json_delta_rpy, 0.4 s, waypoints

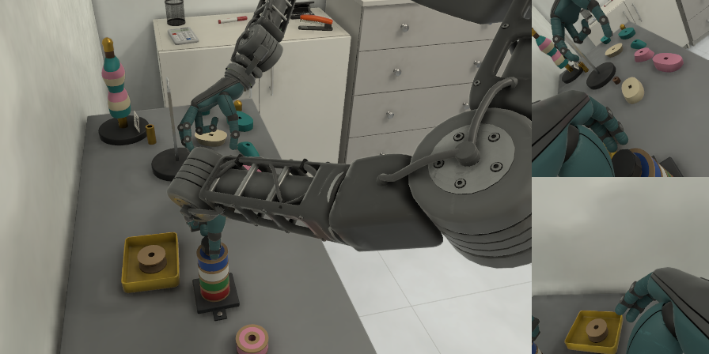R 363 -154 201, 16 63 -76, 97 -24 0, 68, tips 15 5 125, 24 88 125, 6 88 125, -10 40 66. L 415 46 137, 1 0 -100, 8 100 1, 46, tips 15 -16 124, 24 -77 125, 7 -77 125, -10 -40 66. Base. Camera 517 650 702, -26 -77 -58, -95 31 0

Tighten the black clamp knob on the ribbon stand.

{"right": {"position": {"x": 0.3, "y": -0.2, "z": 0.0}, "thumb": {"thumb_x": 0.1, "thumb_y": -0.5, "thumb_z": 0.0}, "index": {"index_x": 0.0, "index_y": 0.7, "index_z": 0.0}, "middle": {"middle_x": -0.1, "middle_y": 0.8, "middle_z": 0.0}, "ring": {"ring_x": 0.0, "ring_y": 0.1, "ring_z": -0.5}}, "left": {"position": {"x": -1.4, "y": -1.0, "z": -0.3}, "rotation": {"roll": -0.4, "pitch": 0.2, "yaw": 32.9}, "grip": 0.47, "thumb": {"thumb_x": -0.3, "thumb_y": 0.7, "thumb_z": 0.0}, "index": {"index_x": -0.1, "index_y": -0.1, "index_z": 0.0}, "middle": {"middle_x": 0.1, "middle_y": 0.2, "middle_z": 0.0}, "ring": {"ring_x": 0.0, "ring_y": 0.0, "ring_z": 0.1}}, "base": {"forward": -0.1, "left": 0.0, "turn_left": 0.0}}
